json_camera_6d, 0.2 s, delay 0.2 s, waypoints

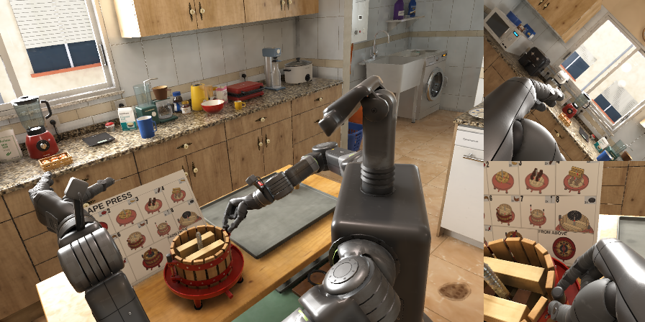R -45 216 1105, -47 88 -6, -60 -27 76, 7, tips 16 31 124, 16 61 126, 7 45 62, -10 43 55, -22 42 51. L -316 38 647, 1 -43 90, 100 6 2, 96, tips 15 12 123, 21 -106 124, 4 -106 125, -13 -107 122, -28 -104 102. Base. Camera 1622, -10 -91 -41
{"right": {"position": [-0.045, 0.216, 1.105], "rotation": [-0.651, -0.388, -0.652, -0.598, -0.267, 0.756], "gripper": 0.007, "thumb": [0.016, 0.031, 0.124], "index": [0.016, 0.061, 0.126], "middle": [0.007, 0.045, 0.062], "ring": [-0.010, 0.043, 0.055], "little": [-0.022, 0.042, 0.051]}, "left": {"position": [-0.316, 0.038, 0.647], "rotation": [0.059, -0.903, -0.426, 0.998, 0.056, 0.021], "gripper": 0.096, "thumb": [0.015, 0.012, 0.123], "index": [0.021, -0.106, 0.124], "middle": [0.004, -0.106, 0.125], "ring": [-0.013, -0.107, 0.122], "little": [-0.028, -0.104, 0.102]}, "base": [0.000, 0.000, 0.000]}

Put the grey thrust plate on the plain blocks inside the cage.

{"right": {"position": [-0.046, 0.216, 1.105], "rotation": [-0.645, -0.392, -0.656, -0.599, -0.274, 0.752], "gripper": 0.013, "thumb": [0.016, 0.027, 0.124], "index": [0.015, 0.065, 0.126], "middle": [0.007, 0.044, 0.067], "ring": [-0.010, 0.041, 0.059], "little": [-0.022, 0.040, 0.055]}, "left": {"position": [-0.317, 0.038, 0.647], "rotation": [0.059, -0.903, -0.426, 0.998, 0.055, 0.022], "gripper": 0.096, "thumb": [0.015, 0.012, 0.123], "index": [0.021, -0.106, 0.124], "middle": [0.004, -0.106, 0.125], "ring": [-0.013, -0.107, 0.122], "little": [-0.028, -0.104, 0.102]}, "base": [0.000, 0.000, 0.000]}
